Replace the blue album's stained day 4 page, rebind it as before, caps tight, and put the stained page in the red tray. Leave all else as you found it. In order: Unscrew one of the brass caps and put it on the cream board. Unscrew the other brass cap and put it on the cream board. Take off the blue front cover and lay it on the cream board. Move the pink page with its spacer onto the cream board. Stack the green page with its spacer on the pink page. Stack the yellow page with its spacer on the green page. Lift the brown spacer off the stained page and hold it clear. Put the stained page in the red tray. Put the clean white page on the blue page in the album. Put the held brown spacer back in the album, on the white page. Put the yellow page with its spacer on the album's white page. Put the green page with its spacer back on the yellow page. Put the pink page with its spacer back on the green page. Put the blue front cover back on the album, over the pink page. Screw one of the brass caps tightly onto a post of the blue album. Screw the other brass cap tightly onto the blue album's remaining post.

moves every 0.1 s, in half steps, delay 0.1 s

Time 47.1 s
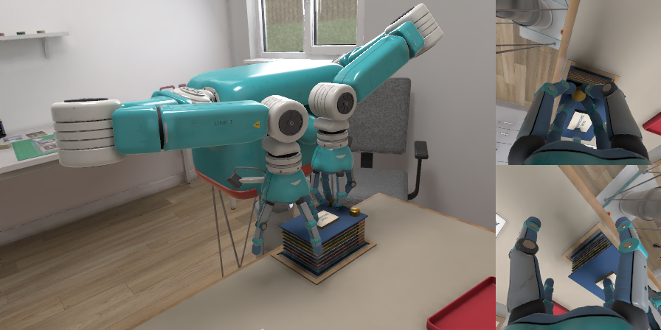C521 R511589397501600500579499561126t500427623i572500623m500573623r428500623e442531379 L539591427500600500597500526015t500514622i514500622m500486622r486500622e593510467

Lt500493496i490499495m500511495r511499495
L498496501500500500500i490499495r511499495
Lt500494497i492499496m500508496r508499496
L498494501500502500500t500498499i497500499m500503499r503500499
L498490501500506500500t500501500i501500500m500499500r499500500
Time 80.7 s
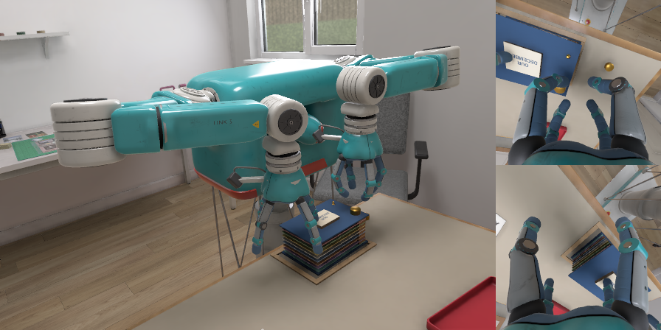C521 R511589397501600501579499561126t500427623i572500623m500573623r428500623e441531379 L551583422500600500492500600042t500528623i528500623m500473623r473500623e607531467

L486498476500594500500
L488498479500576500500
L491498486500556500500
L495498494499530498500
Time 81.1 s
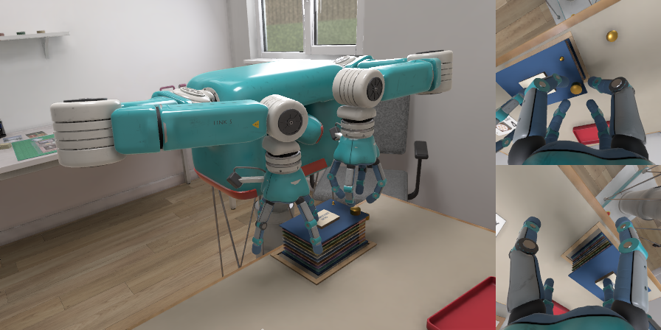C521 R511589397501600501579499561126t500427623i572500623m500573623r428500623e441531379 L548583417500600500556500583042t500528623i528500623m500473623r473500623e602533465

L497498499499510498500
Rm500495501 L498498501500502500500
hold
hold
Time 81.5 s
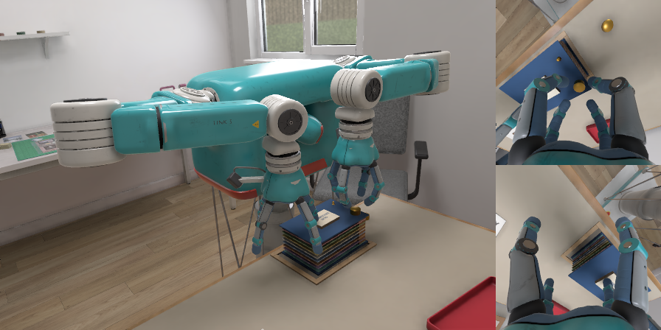C521 R511589397501600501579499561126t500427623i572500623m500573623r428500623e441531379 L547584416500600500567500574042t500528623i528500623m500473623r473500623e601533464

hold
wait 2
L501502497t500498499i497500499m500503499r503500499
Rm500495503 L502508495t500494498i490500497m500510497r509500497
L500520496t500498500i497500499m500503499r503500499
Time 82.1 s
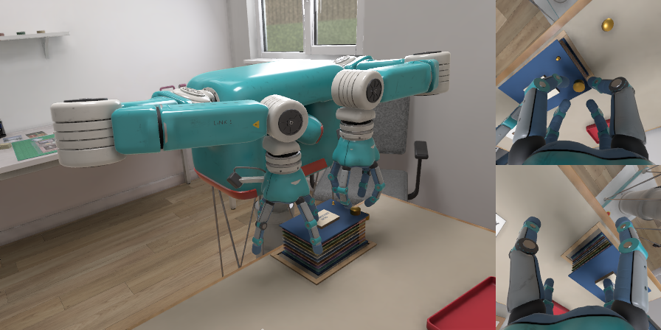C521 R511589397501600501579499561126t500427623i572500623m500573623r428500623e441531379 L547584415500600500567500574039t500527623i526500623m500474623r474500623e601533464

L501526497t500495498i491500497m500509497r508500497
Rm500494502 L500522500t500500501i500500501m500500501r500500501
L498516501t500501501i504500502m500496502r497500502
L498514501500502500500
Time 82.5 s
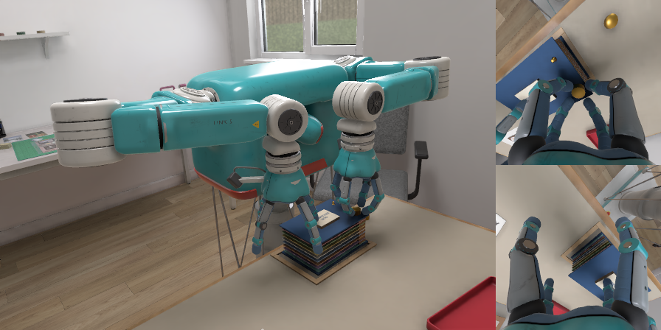C521 R511589397501600501579499561126t500427623i572500623m500572623r428500623e441531379 L548589415500600500567500574029t500523622i520500622m500480622r479500621e601536464

L500510500
L500510500r496500501
Rm500495502 Li506500502m500496501
Lr495500502
Li507500503m500495501r494500502
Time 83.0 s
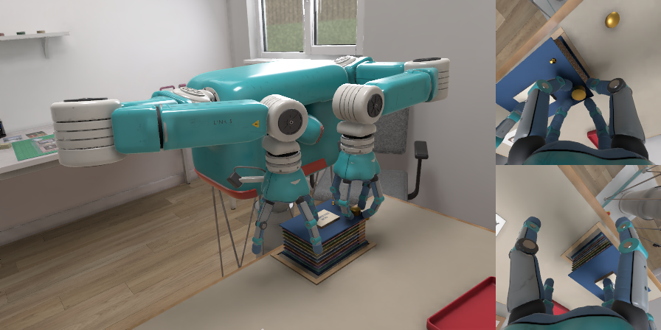C521 R511589397501600501579499561126t500427623i572500623m500572623r428500623e441531379 L548590415500600500568501573034t500525623i521500621m500478622r478500622e601537464

Li508500503
R497502499 L498508501i509500503r493500502
R496502497 L497508499m500495502r492500503
R495502498m500495502 L495508498i510500504
R495502498 L495508498i510500504
Li510500504r501500499
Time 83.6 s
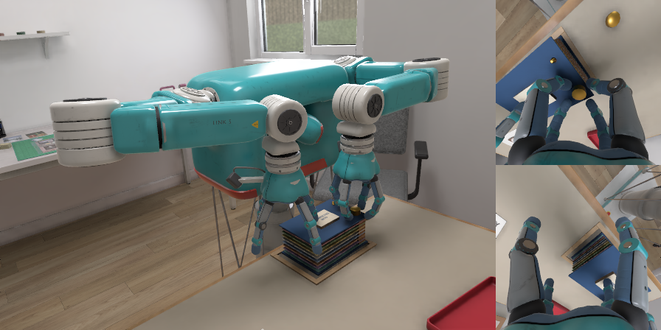C521 R511589397501600501579499561126t500427623i572500623m500573623r428500623e441531379 L547590414500600500568501573036t500525623i523500622m500475623r472500624e600537464

Li510500504m500496502r504500499
Li510500504r504500499
hold
Rm500494502 Li510500503
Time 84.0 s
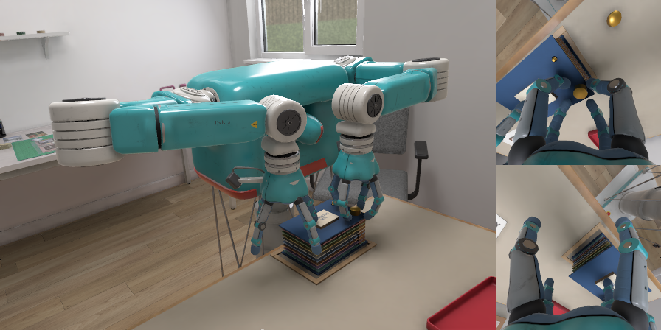C521 R511589396501600501579499561126t500427623i572500623m500573623r428500623e441531379 L547590414499600500568501573037t500525623i525500623m500474623r474500624e600537463

Li510500503
hold
Rm500493502
Li507500503m500498500
Lm500499500
Rm500493503 Lt500498500i503500502m500503500r503500500
L502506504t500490500i490500501m500512500r511500500
L505500506t500490500i488500500r506500499
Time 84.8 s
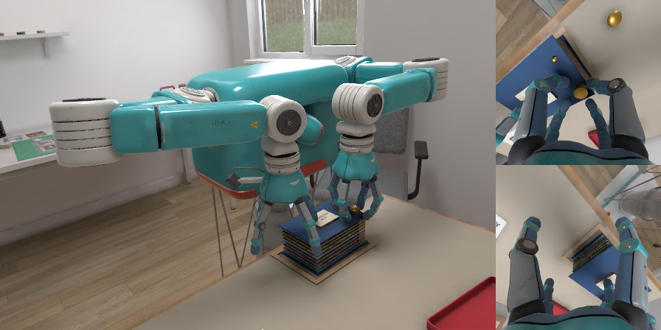C521 R511589396501600500579499561126t500427623i572500623m500573622r428500623e441531379 L547590414499600500568501573038t500524623i527500623m500473624r475500624e600537463

Rm500492503 L506500508t500495500m500507499r502500499
Lt500502499i492500499m500505499
R497500499 L504502503t500497498i494500497m500505498r509500497
Rm500491504 Lt500491497i490500495m500511495r514500495
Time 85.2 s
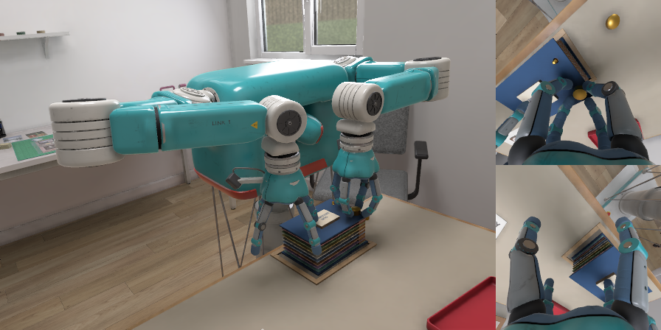C521 R511589396501600501579499561126t500427623i572500623m500574622r428500623e441531379 L547589415499600500568500573021t500518623i519500624m500483623r478500624e601536464

L500500500t500485494i484500491m500518490r521500491
Rm500490504 L497500499t500484491i479500487m500524485r522500487
L496498497i480500488r520500488
Rm500491503 L495498498m500522486
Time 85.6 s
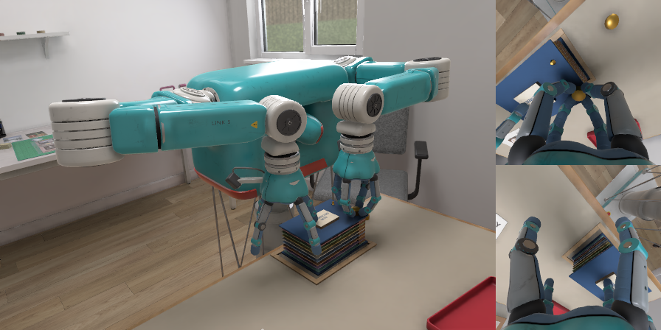C521 R511589396501600501579499561126t500427623i572500623m500573623r428500623e441531379 L547590415500600500568500573015t500515622i514500621m500486622r486500622e601536464

L495500498m500522487r519500489
L496502500i481500489
hold
Rm500492502
hold
L497502499
Rm500493502
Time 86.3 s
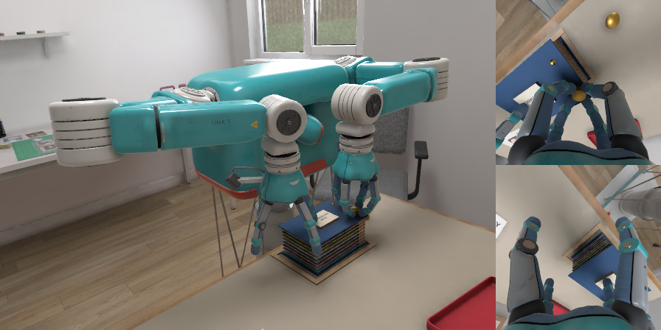C521 R511589396501600501579499561126t500427623i572500623m500572623r428500623e441531379 L547590415500600500568500573015t500515622i514500621m500487622r486500621e600536464

L497502499500494500500
L497502499500486500500
Rm500493503 L498502501500476500500
L498502501498464501500
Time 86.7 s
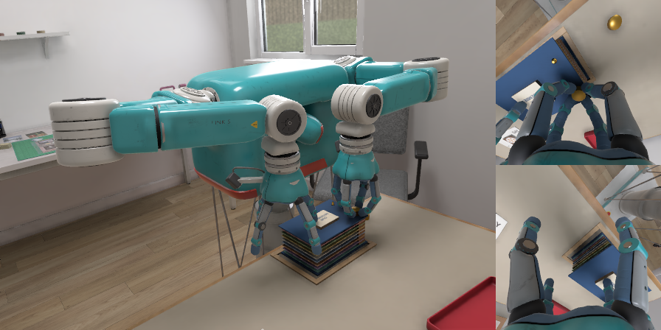C521 R511589396501600501579499561126t500427623i572500623m500572623r428500623e441531379 L547590415501600500563500578015t500515622i514500621m500487622r486500621e600536463

L497502499498436501500t500484491m501521488
L497502499499406503500
L498496501499392503500
Rm500495502 L496496500498392501500t500481489m501521487r515500491
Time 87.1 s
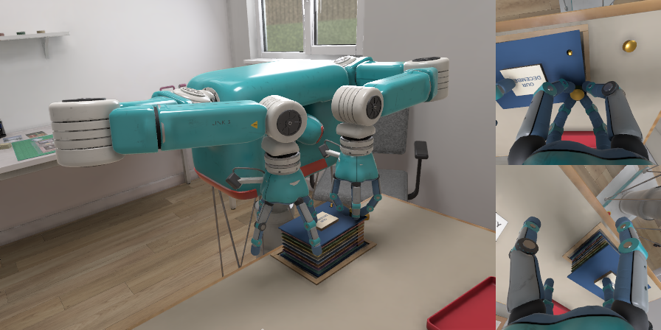C521 R511589396501600500579499561126t500427623i572500623m500570624r428500623e441531379 L548591415501600500514500599017t500517623i517500622m500487622r489500620e600536464

Rm500497501 L489496501498424501500i476500487m502520487r509500494
Lt500483491m500520487r511500493
Rm500499500 L494498501499492503500t500487493m500521486r515500490
Rm500501500
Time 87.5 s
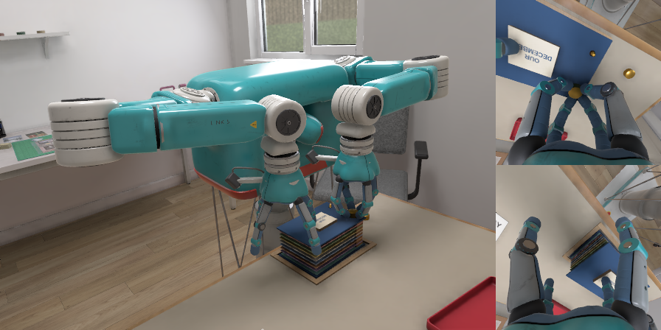C521 R511589396501600501579499561126t500427623i572500623m500568625r428500623e440531379 L548591415501600500471500596012t500513621i520500623m500487622r491500619e600535464

Lt500489494i479500489m500519488r513500492
Rm500502500 L496496502t500495498i491500497m500508496r505500497
Rm500503499 Lt500501500i501500500m500499500r499500500
L496496500500512500500t500502500i501500500m500498500r498500500
Rm500503498 L494496501499526498500t500503499i502500500m500497500r497500500
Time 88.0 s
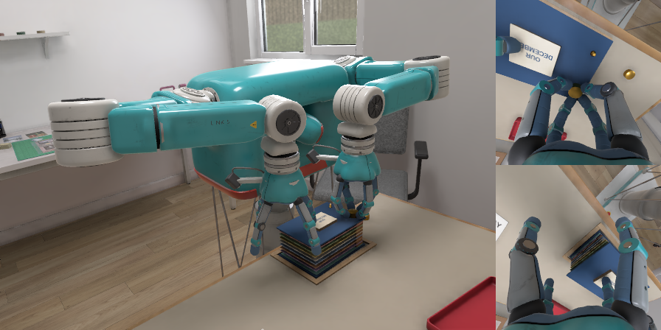C521 R511589396501600501579499561126t500427623i572500623m500570625r428500623e440531380 L548590415500600500472500596015t500514622i521500623m500486623r490500619e601536464

Rm500503499 L491494500499534498500t500503500i503500500m500497500r496500500
Rm500503499 L489494501500538500500t500507500i506500500m500491500r490500502
Rm500503499 L491494500500560500500t500507501i503500500m500490500r488500503
Rm500503499 L496496500500586500500i501500500m500493500r487500503
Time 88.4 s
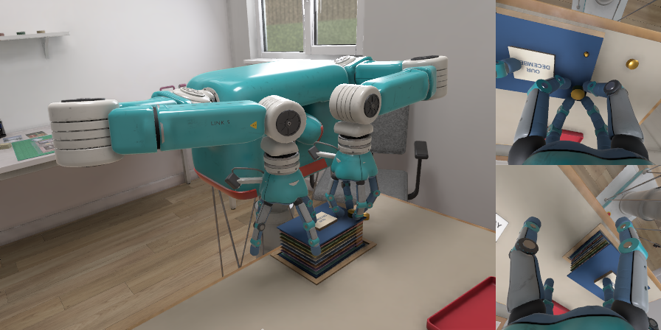C521 R510589396501600500579499561126t500427623i572500623m500571624r428500623e440531379 L546590414500600500499500600026t500520622i525500623m500480623r483500621e600535463

L500496500500598500500t500503501r493500502
Rm500503499 L501498502502598499500r498500501
Rm500503498 L501498502502568499500
Rm500504498 L499498503500528500500
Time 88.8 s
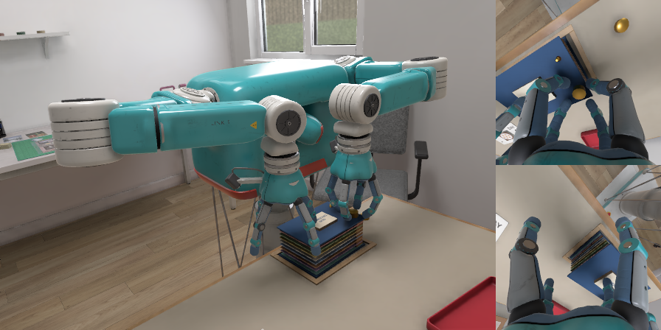C521 R510589396501600500579499561126t500427623i572500623m500572624r428500623e441531379 L546590414500600500563500577035t500524623i525500623m500475623r474500623e599536463

hold
hold
hold
L501500502500496500500t500493500i493500500m500506500r507500500
L503502501500492500500m500507500
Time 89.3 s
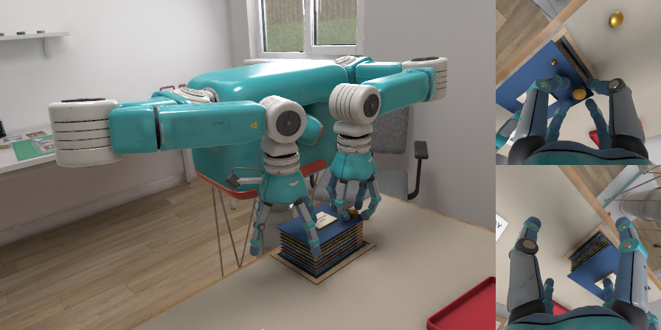C521 R510589396501600500579499561126t500427623i572500623m500572623r428500623e441531379 L546590414500600500568500573036t500524623i525500623m500475623r475500623e599536463

Rm500504499 L501500502500490500500t500495498i493500497m500506498r507500497
L501498502500488500500t500497500i497500500m500502500r503500500
L498498501500480500500t500496500i496500500m500503500r504500500
L498498501500464500500t500497501i498500501m500502501r502500501
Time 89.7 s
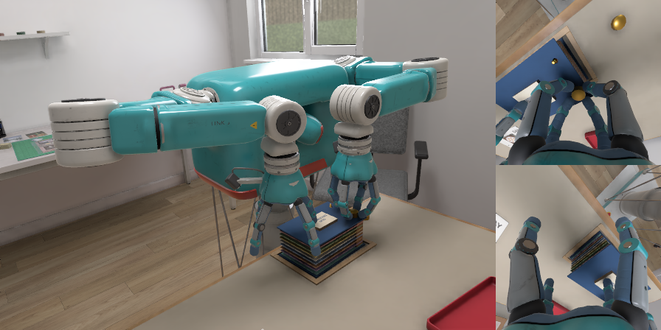C521 R510589396501600500579499561126t500427623i572500623m500573623r428500623e441531379 L546590414500600500562500578023t500517622i518500622m500481622r482500622e600536463

L498498501500434500500i496500500m500503500r504500500
Rm500504498 L501498502498408501500i499500500m500502500r501500500
L499498503498394501500t500494497i493500496m500506497r508500496
L498498501500392500500t500490494i485500492m500513493r514500492
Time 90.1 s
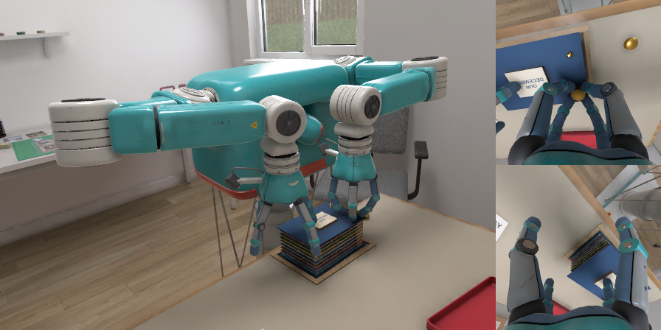C521 R510589396501600500579499561126t500427623i572500623m500572624r428500623e441531379 L546590414500600500520500598019t500515623i516500623m500483623r484500623e600536463

L498498501500392500500t500489494i484500492m500515492r515500492
L498496501498392501500i485500492
L500496500498392501500r515500492
L500496500498392501500i485500492m500515493
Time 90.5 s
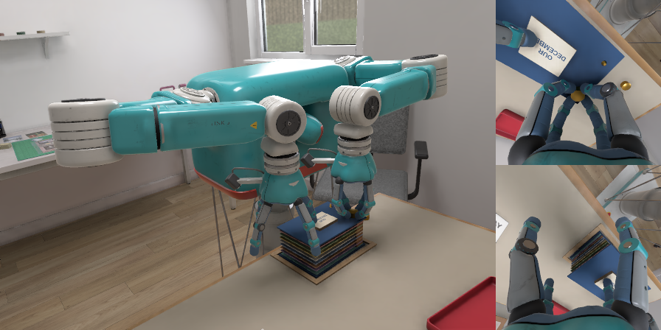C521 R510589396501600500579499561126t500427623i572500623m500573623r428500623e441531379 L546591415500600500443500582015t500513622i514500622m500485622r486500622e599535463

L500496500498392501500t500490495m500515492
L498496501500392500500i484500491r515500492
L498496501500392500500
L498496501498392501500t500490494m500516491r516500491
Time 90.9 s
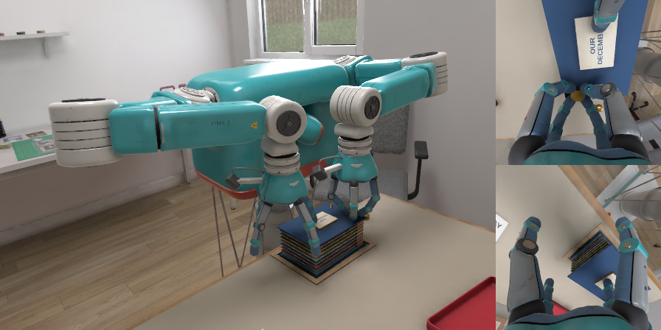C521 R510589396501600500579499561126t500427623i572500623m500573623r428500623e441531379 L546591414500600500401500515015t500513622i514500622m500485622r486500622e599533463

L499496503498392501500
L499494503500392500500
L498494501500392500500
Rm500502499 L498496501498392501500
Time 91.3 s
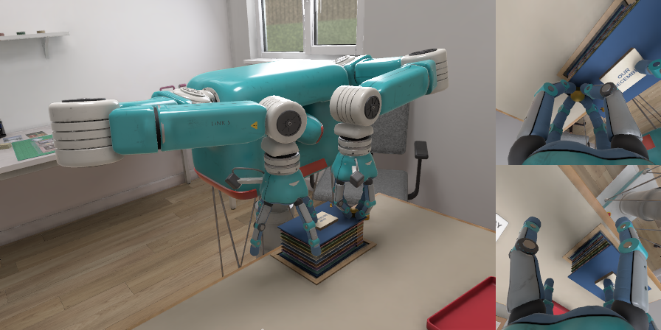C521 R510589396501600500579499561126t500427623i572500623m500574623r428500623e441531379 L546591415500600500422500438015t500513622i514500622m500485622r486500622e599532464

L498496501498392501500
L498496501500392500500i483500491
L498496501500392500500
L498496501498392501500
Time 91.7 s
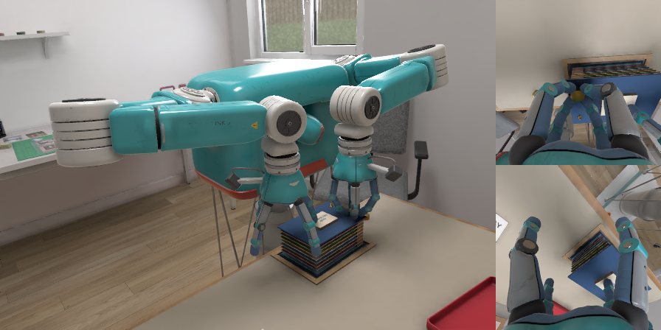C521 R510589396501600500579499561126t500427623i572500623m500574623r428500623e441531379 L546591414500600500491500400014t500513622i514500622m500485622r486500622e599530464

Rm500501500 L496494502498392501500
L496494502498392501500
L496496502499390503500
L496496502499392503500
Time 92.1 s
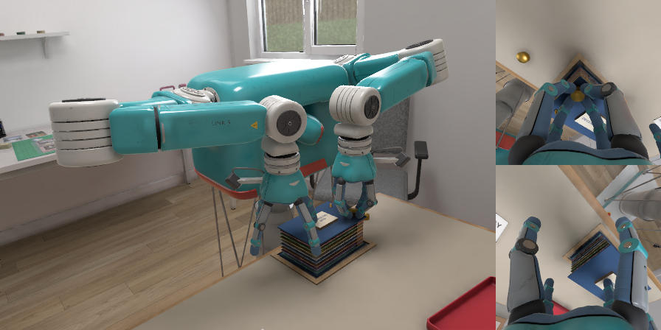C521 R510589396501600500579499561126t500427623i572500623m500573623r428500623e441531379 L547591414501600500567499426014t500513622i514500622m500485622r487500622e598527464

L496496502500392500500
L496496500500394500500
L496494500499394503500
L496494502498400501500
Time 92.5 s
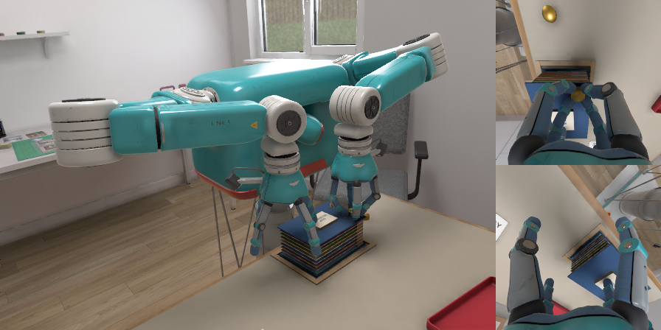C521 R510589396501600500579499561126t500427623i572500623m500573623r428500623e441531379 L547591414501600500600499498014t500513622i514500622m500485621r486500622e597524464

L496496502498436501500
hold
hold
Rm500502499 L497494499500500500500
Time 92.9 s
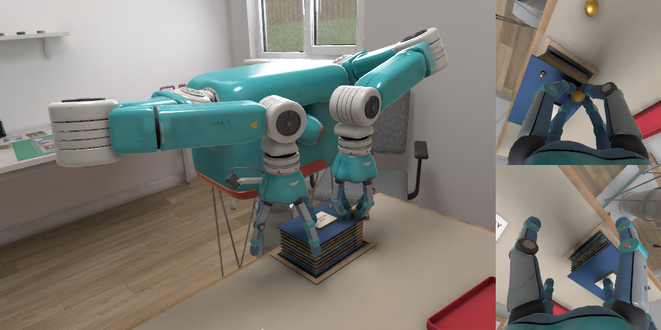C521 R510589396501600500579499561126t500427623i572500623m500573623r428500623e441531379 L547591415500600500590500544014t500513622i514500622m500485621r486500622e597522465

hold
hold
L496492502498504501500t500492496i487500493m501512494r512500494
L496490502500508500500t500497499i495500498m500504498r504500498
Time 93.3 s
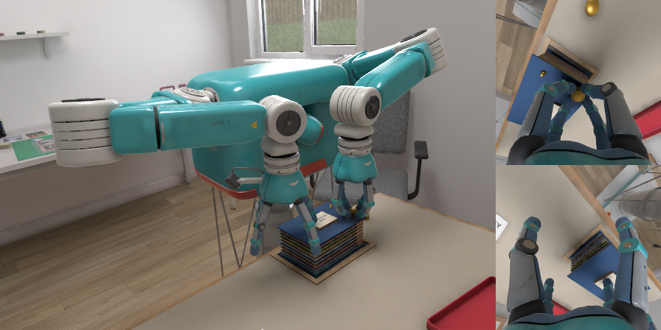C521 R510589396501600500579499561126t500427623i572500623m500572623r428500623e441531379 L547591414500600500589500545014t500513622i514500622m500485621r486500622e596522464

L498490501500516500500t500501500i501500500m500499500r499500500
L498492501500528500500t500502500i502500500m500498500r498500500
L498494501500560500500t500503499i503500499m500497499r498500499
L498496501500592500500t500503499i503500499m500496499r497500499
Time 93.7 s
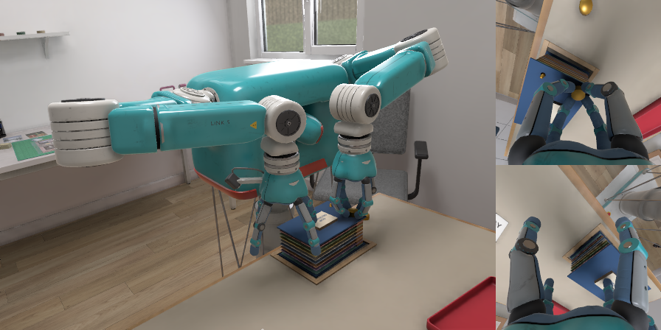C521 R510589396501600500579499561126t500427623i572500623m500573623r428500623e441531379 L546590414500600500594500534019t500516623i516500623m500484622r484500623e597522465

Rm500502499 L498498501500606500500i503500500m500498500
L501500502501608497500
L501498502501608497500t500502501i502500501m500499501r497500501
L499498503500608500500t500503501i503500501m500498501r497500501
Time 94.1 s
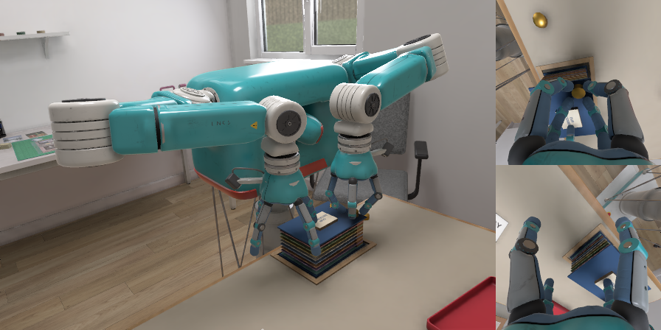C521 R510589396501600500579499561126t500427623i572500623m500573623r428500623e441531379 L546590414500600500592500461025t500519622i519500622m500481621r481500622e597525464

L501498502500608500500m500497501r497500501
L500498500499610498500
L498498501501610497500m500498501
L499498503502608499500t500501500i501500500
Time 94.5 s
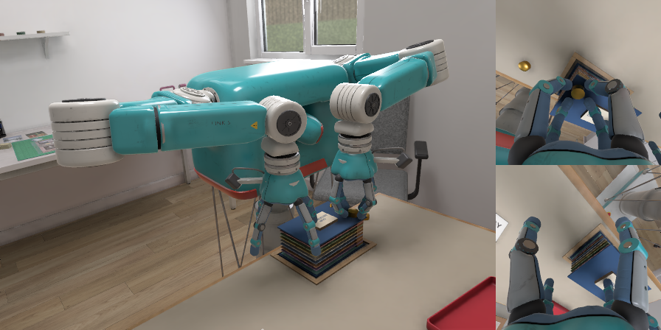C521 R510589396501600500579499561126t500427623i572500623m500573623r428500623e441531379 L546590414500600500534500406030t500522623i521500623m500479622r478500623e598528464

Rm500501500 L501496502500608500500
L501498502500608500500
L498498501502608499500
L498498501502608499500
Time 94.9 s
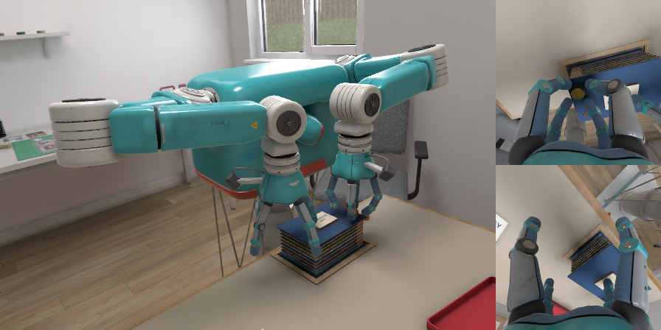C521 R510589396501600500579499561126t500427623i572500623m500573623r428500623e441531379 L546590414500600500454500411032t500523623i522500623m500478623r478500623e599530464

L500498500500608500500
Rm500501500 L501498502500610500500
L499496503499608498500
L499496503500608500500
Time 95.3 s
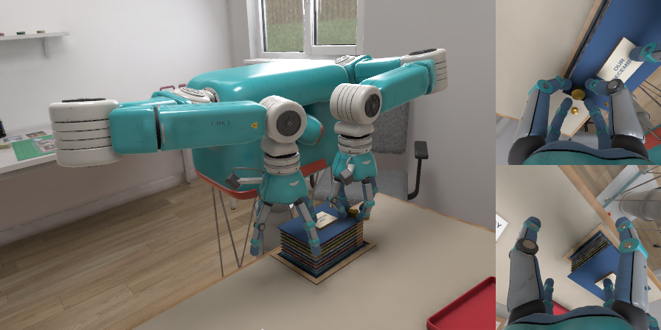C521 R510589396501600500579499561126t500427623i572500623m500573623r428500623e441531379 L546590414500600500404500474032t500523623i522500623m500478623r478500623e599532464

L498498501502608499500
L500498500500608500500
L498498501500608500500
L501498502499610498500
